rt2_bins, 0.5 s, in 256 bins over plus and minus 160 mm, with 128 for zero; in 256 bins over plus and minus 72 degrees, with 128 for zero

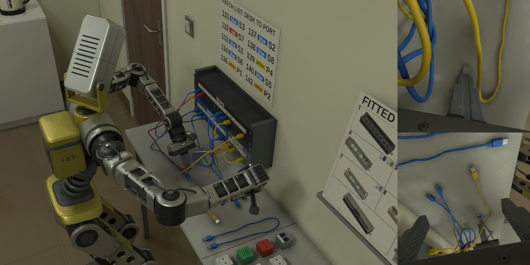R 413 -389 185, 2 53 -85, -100 3 0, 100. L 401 -24 53, 8 -45 -89, -98 -17 0, 0. Base. Camera -209 -1341 1245, 37 73 -57, 89 -45 0

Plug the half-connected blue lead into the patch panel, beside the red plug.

0 128 128 128 128 128 128 24 127 137 112 128 128 127 255 128 128 128
